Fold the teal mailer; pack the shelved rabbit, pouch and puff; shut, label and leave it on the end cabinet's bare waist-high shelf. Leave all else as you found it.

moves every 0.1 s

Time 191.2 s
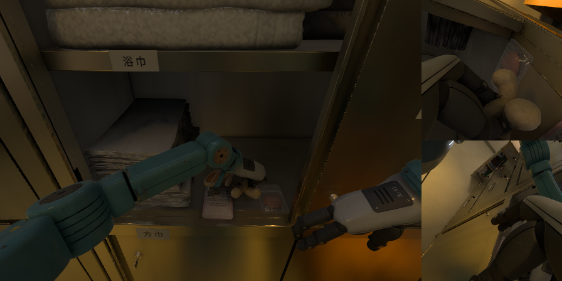C532 R553578297500599517400499505096t515489623i521604625m504605626e632558255 L530607362502590544400503498012t515477624i521450625m504449626e447567301 E500532

L501473462
L500477454
L500480451
L500482450e486495501
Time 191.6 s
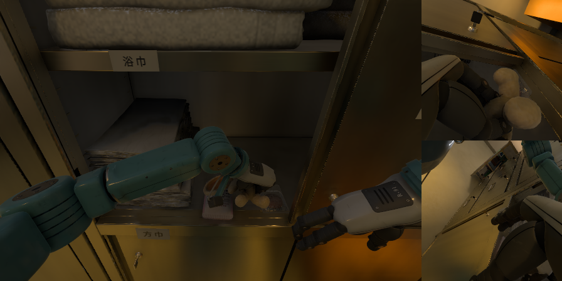C532 R553578297500599517400499505096t515489623i521604625m504605626e632558255 L530597344502590544400503498012t515477624i522451625m503450626e438565301 E500532

L495484452499500500500e486494501
L486485457497500501500
L474486464495500501500
L463488471494500501500
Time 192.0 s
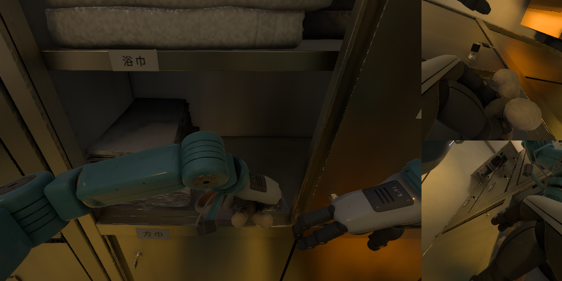C532 R553577297500599517400499505096t515489623i521604625m504605626e632558255 L524590325501591542400503497012t515477624i522451625m503450626e430563301 E500532

L456490475493500501500
L453490476493500501500
L453490476493500501500
L453490476493500501500
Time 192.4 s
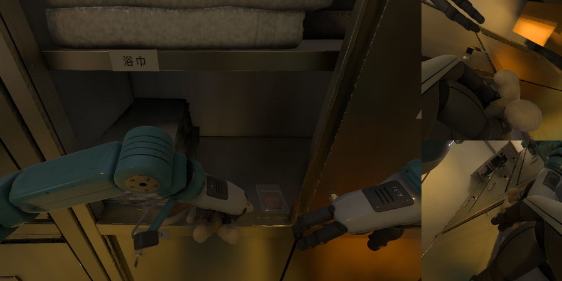C532 R553577297500599517400499505096t515489623i521604625m504605626e632558255 L505586314501594534400502497012t515477624i522451625m503450626e413562296 E500532

L453490477493500501500
L453490477493500501500
L453490476492500501500
L454490476492500501500
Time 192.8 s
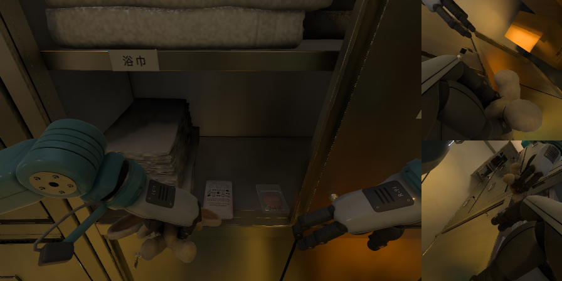C532 R553577297500599517400499505096t515489623i521604625m504605626e632558255 L485581304500597525400501496012t515477624i522451625m503450626e395559286 E500532

L459491479494500501500
L468493484495500500500
R496502503501500500500 L480495491496500500500
R489506507502501500500 L492498497
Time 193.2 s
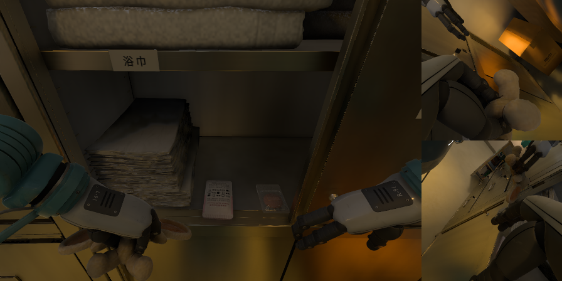C532 R552578297500598517400499505096t515489623i521604625m504605626e631559256 L472579296499598518400500496012t515477624i522451625m503450626e383556275 E500532

R478511513505502500500
R467515519507504500500
R461518523508504500500
R459519524509504500500
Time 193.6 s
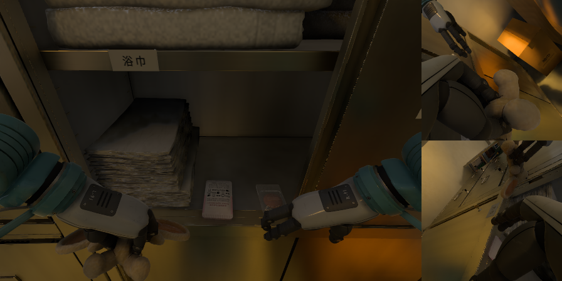C532 R542583304501597524400499509096t515489623i521604625m504605626e623566268 L471579296499599517400500496012t515477624i522451625m503450626e383556275 E500532

R458519524509504500500
R458519524509504500500
R458519524509505500500
R459520524509505500500
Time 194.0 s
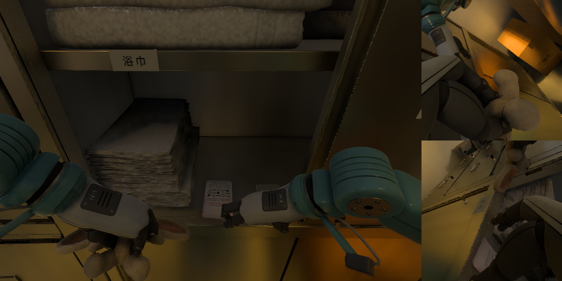C532 R522592316504593537401498516096t515489623i521604625m504605626e608576281 L471579296499599517400500496012t515477624i522451625m503450626e383556275 E500532

R463520526508504500500
R469519530507503500500
R479518537505502500500
R491517544
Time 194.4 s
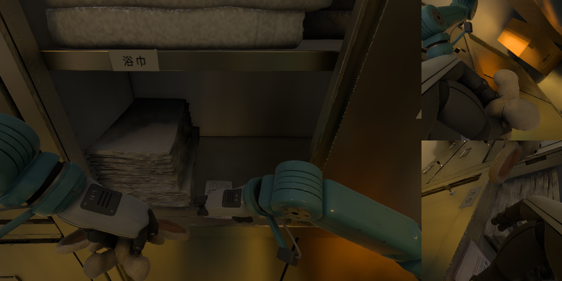C532 R509599329506589545402496520096t515489623i521604625m504605626e595582287 L471579296499599517400500496012t515477624i522451625m503450626e383556275 E500532

R499516548
R501516550
R501514544
R502511534
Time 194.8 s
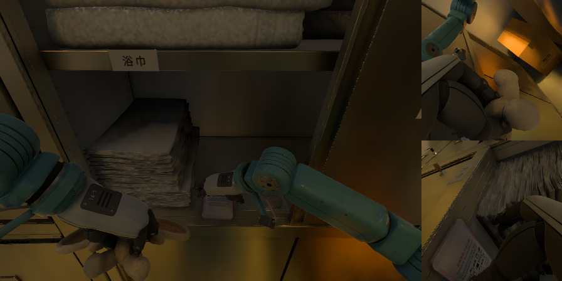C532 R508606348506589546402496520096t515489623i521604625m504605626e589581290 L471579296499599517400500496012t515477624i522451625m503450626e383556275 E500532

R502507521
R501503509
hold
hold
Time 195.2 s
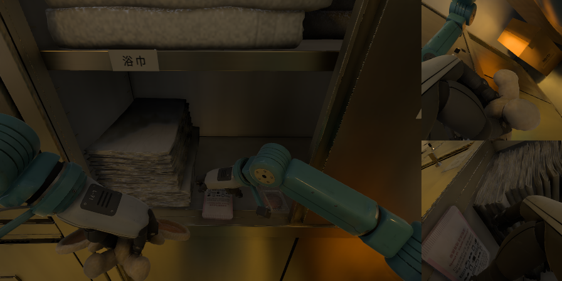C532 R508607354506589546402496520096t515489623i521604625m504605626e588581291 L471579296499599517400500496012t515477624i522451625m503450626e383556275 E500532

R501509505
R501517509
R500522510500501500500
R500522509
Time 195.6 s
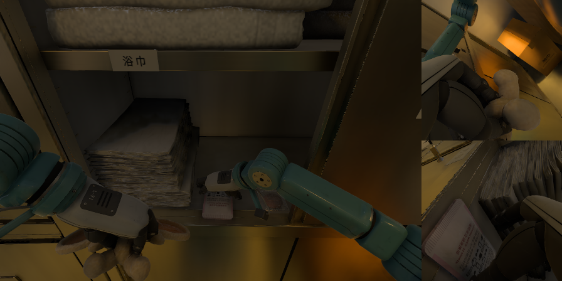C532 R509612356506589546402496520096t515489623i521604625m504605626e586582290 L471579296499599517400500496012t515477624i522451625m503450626e383556275 E500532

R500519506
R500514503
R500507502
hold
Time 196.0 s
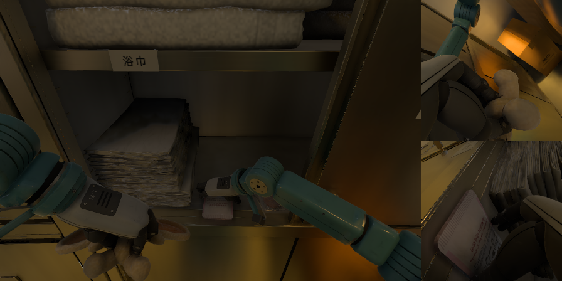C532 R509619359506588546402496521096t515489623i521604625m504605626e585584289 L471579296499599517400500496012t515477624i522451625m503450626e383556275 E500532

hold
L500500500
Rt501506502i500497501m500498500
Rt500508501i500495501m500496500
hold
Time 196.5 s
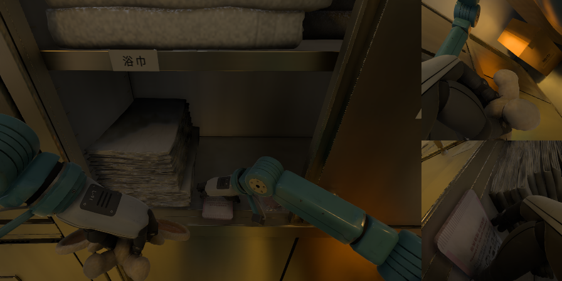C532 R509619359507588546402496521094t514492624i521601626m504602626e585584290 L471578296499599517400500496012t515477624i522451625m503450626e383556275 E500532

Ri500496500m500496500
Rt502506501i500496500m500496500
Rt502507501i500495500m500496500
Ri500495500m500496500
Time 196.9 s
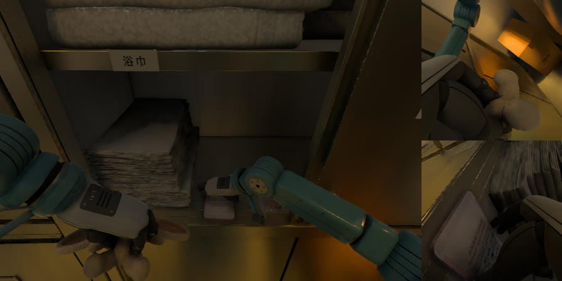C532 R509619359506588546402496521086t513496624i521597625m504597626e585584290 L471579296499599517400500496012t515477624i522451625m503450626e383556275 E500532

Ri500495500m500496500
Rt502505500i500495500m500496500
Rt502506500i500494500m500495499
Ri501494500
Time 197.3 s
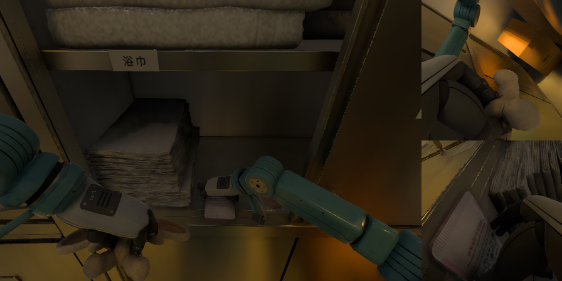C532 R509619359506588546402496521080t513498624i521594625m504593625e585584289 L471579296499599517400500496012t515477624i522451625m503450626e383556275 E500532

Rt502507501i501494501m500495500
Rt502507501i501493501m500495501
Rm500495500
Rt502506500i500495500m500495500
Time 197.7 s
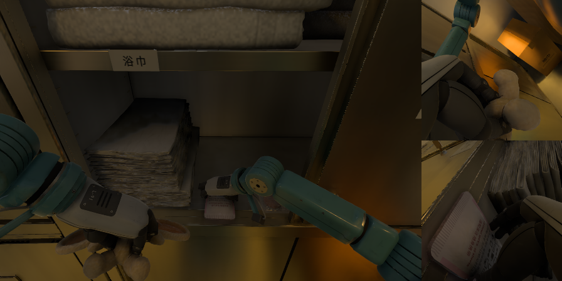C532 R508619359506588547402496521072t513501624i521591625m504586625e585584289 L471578296499599517400500496012t515477624i522451625m503450626e383556275 E500532

Rm500495500
Rt502506500i500495500m500495500
Rt502507500i500495500m500495500
Rt502507501i500494500m500495500
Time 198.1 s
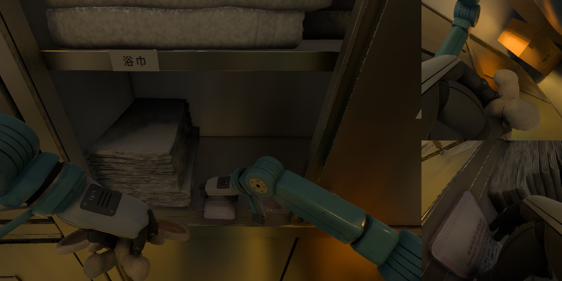C532 R508619359506588547402496521067t513503624i521590625m504582625e585584289 L471578296499599517400500496012t515477624i522451625m503450626e383556275 E500532

Rt502507501m500495500
Ri501494501m500495500
Ri501494500m500495499
Rm500494500
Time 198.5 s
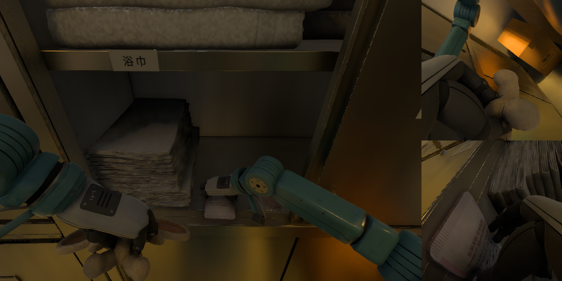C532 R508618359506588547402496521062t513505624i521586625m504577625e585584290 L471578296499599517400500496012t515477624i522451625m503450626e383556275 E500532

Rt502500500
Ri500494500m500495500
Rm500494499
Rm500494499
Ri500495500m500494499
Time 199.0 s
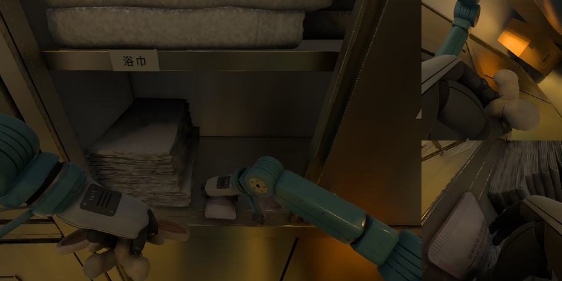C532 R508618359506588547402495521061t514502624i521583625m504573626e585584289 L471578296499599517400500496012t515477624i522451625m503450626e383556275 E500532

Ri500495500m500494499
hold
Ri501495500m500494499
Rm500495500
Ri501495500m500495500
Rm500494499
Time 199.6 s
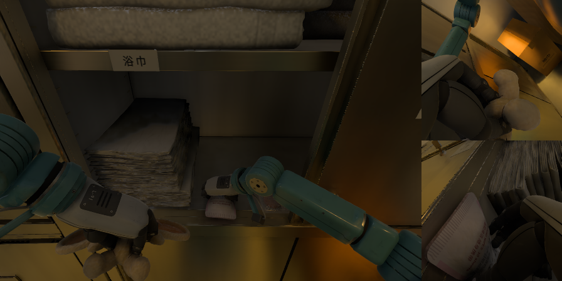C532 R508618359506588547402495521058t514502624i521580625m504568626e585584289 L471578296499599517400500496012t515477624i522451625m503450626e383556275 E500532

Ri500495500m500493499
Ri500495500m500493499
hold
Ri500495500m500493499
Rm500498499
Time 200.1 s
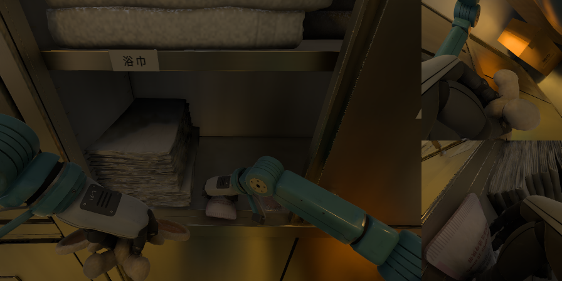C532 R508618359505588547402495521054t514501624i520577625m503563626e585584289 L471578296499599517400500496012t515477624i522451625m503450626e383556275 E500532

Ri501495500
Ri501495500
hold
Ri501494499
hold
hold
Ri500495500
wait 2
Ri500494500
hold
Ri500493499
Ri501493499
Ri501493499
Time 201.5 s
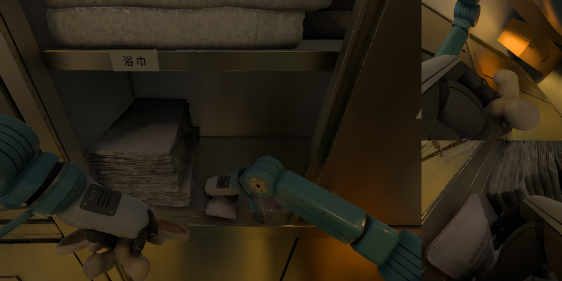C532 R508618359505588547402495521052t515501624i521572626m503564626e585584289 L471578296499599517400500496012t515477624i522451625m503450626e383556275 E500532

hold
R502504499i500494500
R502499499i500494500
R502493498i500493499
R500482494i500492499
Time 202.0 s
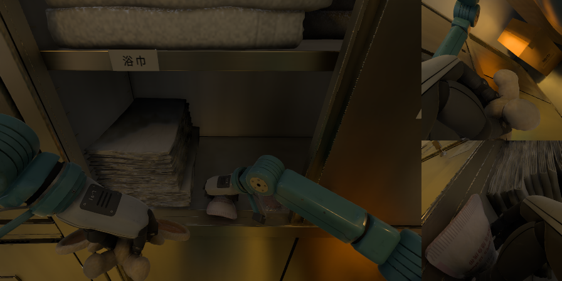C532 R509618358506588546402496521050t515501624i521568626m503564626e585584290 L471579296499599517400500496012t515477624i522451625m503450626e383556275 E500532

R499473488i500492499
R500472474
R501475460i500493500
R501479452i500493500
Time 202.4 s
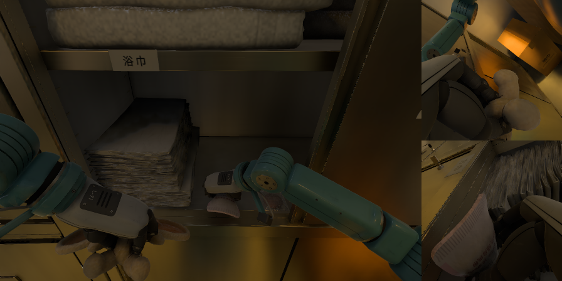C532 R509606348506588547402496521046t515501624i521563626m504563625e590582289 L471578296499599517400500496012t515477624i522451625m503450626e383556275 E500532

R501482448i500492499
R502483447499500500500i500490499
R506482449497499500500i500491499
R516479455494497500500i499491498e520487495
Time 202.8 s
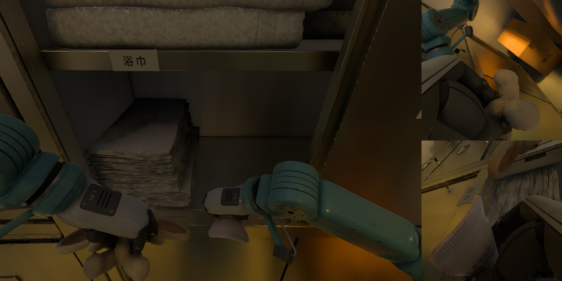C532 R510598326506589546402496521043t515501624i522557627m504563625e596582286 L471578296499599517400500496012t515477624i522451625m503450626e383556275 E500532

R525476460491494500500i499490497e527481493
R531474464488493500500t500508501i499493498m501499500
R533473465487493500500t500512500i499493497m501497499
R534472465487493500500t501515500i499492497m500496499
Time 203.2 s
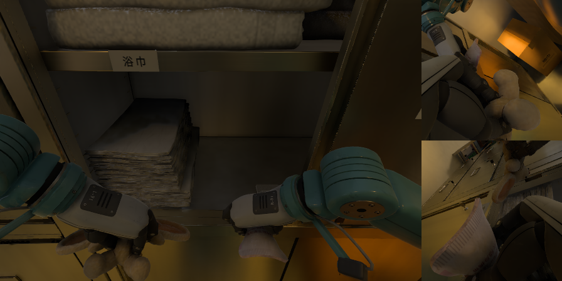C532 R522588309502595533401498512037t515504624i521551626m504562625e608574282 L471579296499599517400500496012t515477624i522451625m503450626e382556274 E500532

R533473466487493500500t501514500i499491497m500496499
R528478472489494500500t501513499i499490497m500495499
R520484480492495500500t501512499m500494499
R510491490t501512499m500494500
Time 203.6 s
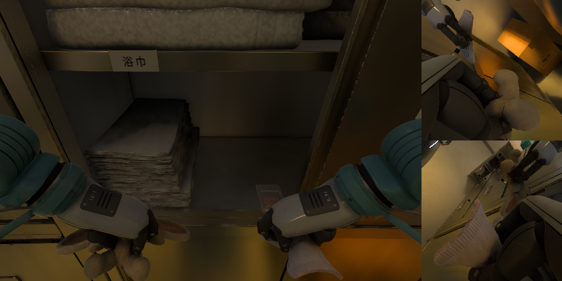C532 R532580298500598520400499505024t515513624i521546624m504557624e617567275 L471579296499599517400500496012t515477624i522451625m503450626e382556275 E500532

R503497497t501511499m500494500
Rt500511499m500495500
Rt500511499m500495499
Rt500511499m500495499
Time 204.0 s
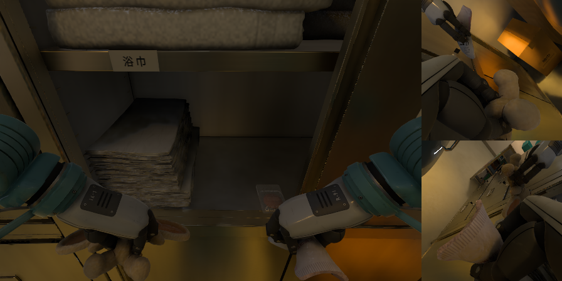C532 R534578296500598517400499503015t515518624i520543623m504552625e618566275 L471579296499599517400500496012t515477624i522451625m503450626e383556274 E500532

hold
Rt501510499m500495499
Rt501510499
hold
Rt501510498m501496498
Rm501496498 B500501500
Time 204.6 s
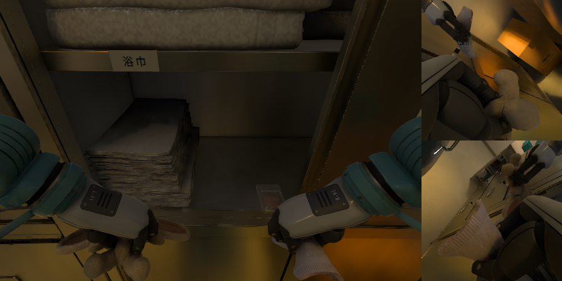C532 R534578296500598517400499503009t515522624i520543623m504548625e618566275 L471579296499599517400500496012t515477624i522451625m503450626e383556275 E500532

B499505500
B497512500
B495520500
B493529499
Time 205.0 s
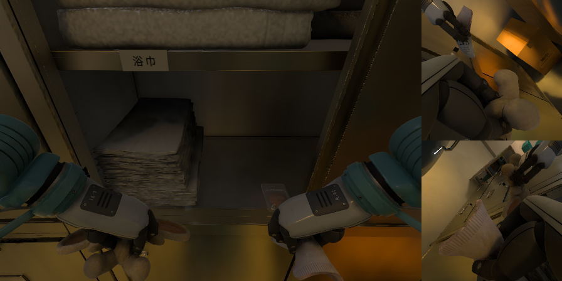C532 R534578296499598517400499503008t515522624i520543623m504548625e619566275 L471579296499599517400499496012t515477624i522451625m503450626e384556275 E500532

Rm500496499 B491538499
B489545499
B487551499
Rt501509499 B486556499
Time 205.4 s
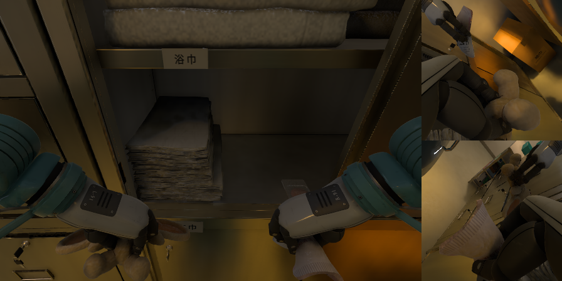C532 R534578296499598517400499503008t515522624i520543623m504547625e621566276 L471579296499599517400500496012t515477624i522451625m503450626e386556275 E500532

B485560499
B485563499
Rt501510498m501496498 B485565499
B484566499
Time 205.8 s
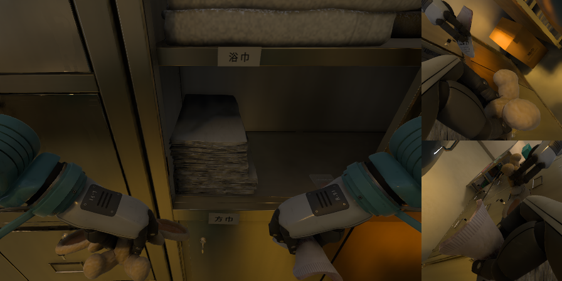C532 R534578296500598517400499503007t515523624i520543623m504547625e622566276 L471579296499599517400500496012t515477624i522451625m503450626e386556275 E500532

B484566499
Rm500496498 B485563498
B486560498
B486556499
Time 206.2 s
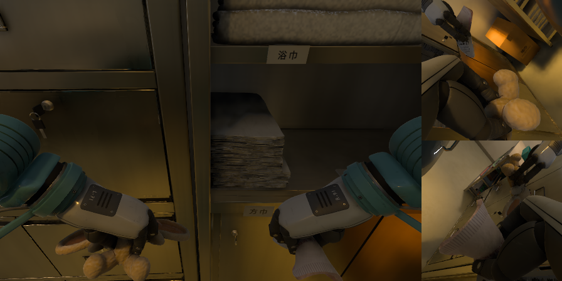C532 R534578296500598517400499503007t516523624i520543623m505547625e621566276 L471579296499599517400500496012t515477624i522451625m503450626e386556275 E500532

B487551499
B489544499
B491537500
B493529500
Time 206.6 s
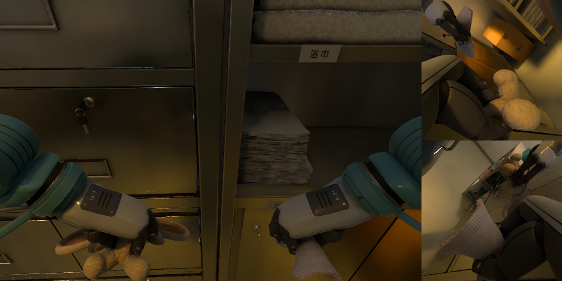C532 R534578296500598517400499503007t516523624i520543623m504547625e619566275 L471579296499599517400500496012t515477624i522451625m503450626e383556275 E500532

B495521499
B497512499
B499505500
B500504501
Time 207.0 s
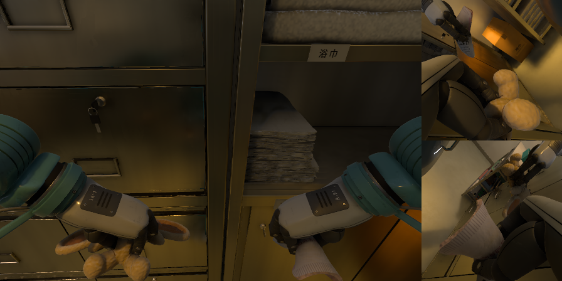C532 R534578296500598517400499503007t516523624i520543623m504547625e618566275 L471579296499599517400500496012t515477624i522451625m503450626e383556275 E500532

B501508500
B501514500
B501520500
B501526500
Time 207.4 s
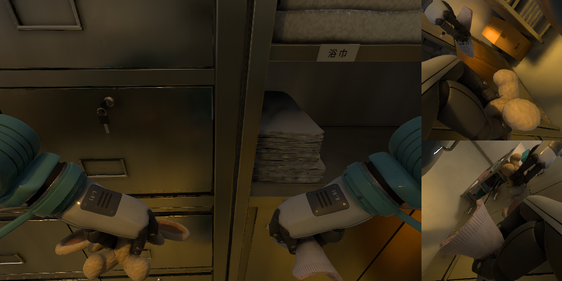C532 R534578296499598517400499503007t516523624i520543623m504547625e618566275 L471579296499599517400500496012t515477624i522451625m503450626e382556275 E500532

B502531500
B502535501
B502540501
B503544501
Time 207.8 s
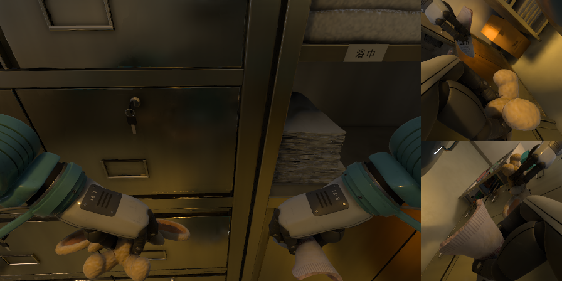C532 R534578296499598517400499503007t516523624i520543623m504547625e620566275 L471579296499599517400500496012t515477624i522451625m503450626e385556274 E500532

B503548500
B503552500
B503556501
B504560501
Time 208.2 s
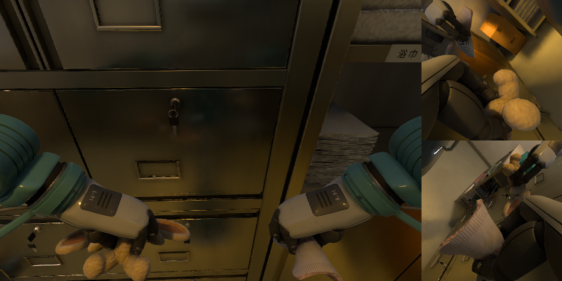C532 R534578296499598517400499503007t516523624i520543623m504547625e618566275 L471579296499599517400500496012t515477624i522451625m503450626e382556275 E500532

B504562501
B504565501
B504567501
B504569501
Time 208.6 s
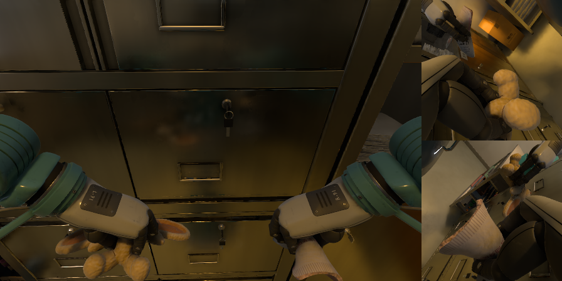C532 R534578296499598517400499503007t516523624i520543623m504547625e622566275 L471579296499599517400500496012t515477624i522451625m503450626e386556274 E500532

B504570501
B504571501
B505572501
B505572501
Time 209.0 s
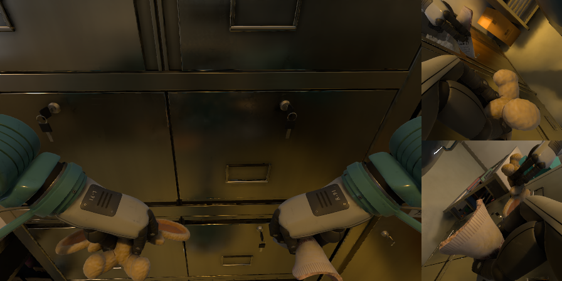C532 R534578296500598517400499503007t516523624i520543623m504547625e622566275 L471579296499599517400500496012t515477624i522451625m503450626e387556274 E500532

B504572500
B504571500
B504570501
B504569501
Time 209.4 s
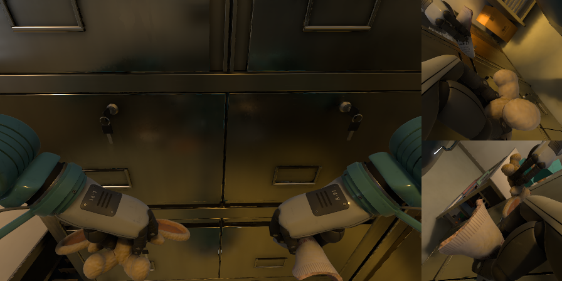C532 R534578296500598517400499503007t516523624i520543623m504547625e622566275 L471579296499599517400500496012t515477624i522451625m503450626e386556274 E500532

B504567501
B504565501
B504562501
B504559501
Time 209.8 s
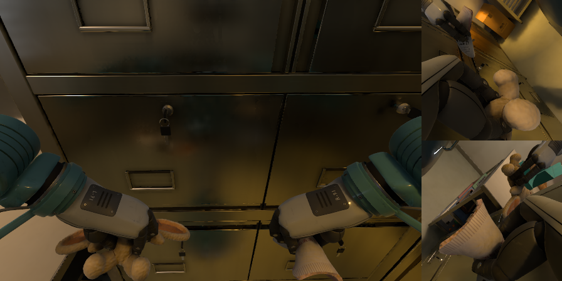C532 R534578296500598517400499503007t516523624i520543623m504547625e622566275 L471579296499599517400500496012t515477624i522451625m503450626e386556274 E500532

B503556501
B503553500
B503549500
B503544501
